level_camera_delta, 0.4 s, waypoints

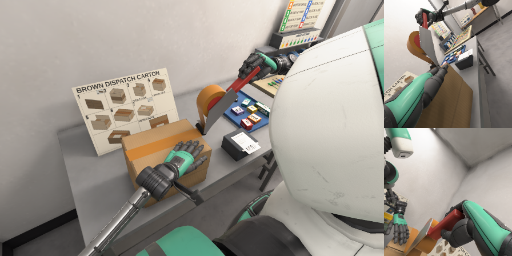R 204 311 624, -76 52 -39, -49 -85 -19, 16, tips 15 30 124, 23 61 126, 7 62 126, -10 43 56, -22 41 51. L 20 545 389, 12 95 30, -42 32 -85, 30, tips 55 -104 74, 27 -144 96, 4 -154 101, -18 -145 98, -39 -123 85. Base. Camera 692, 5 66 75, 100 -7 0

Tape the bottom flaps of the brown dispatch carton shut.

R500499501498500504485t506534485i497481492m499484492r500500500l500500500 L499507498495500501484t500500501i500503503m501510510r501505505l500500500 B500500500
